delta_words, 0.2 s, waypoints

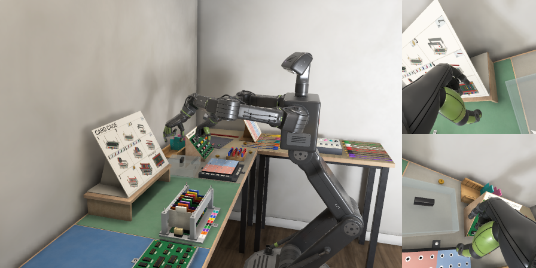R 18 553 1891, -2 100 0, -76 -1 66, 39, tips 15 10 124, 15 84 125, 6 44 74, -10 40 66, -21 39 60. L -129 482 1675, -1 100 -1, 99 1 13, 39, tips 15 -10 124, 15 -84 125, 7 -43 74, -10 -40 66, -22 -39 59. Base. Camera 702, 0 26 97, 100 -2 0

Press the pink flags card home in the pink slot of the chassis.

R left 1 near 5 tipaway 0 open 1t500499500i500500500m500500500r500500499l500500500 L left 1 down 1 near 5 tipaway 0 close 1t500500500i500500500m500500499r500500500l501500499 B501496494
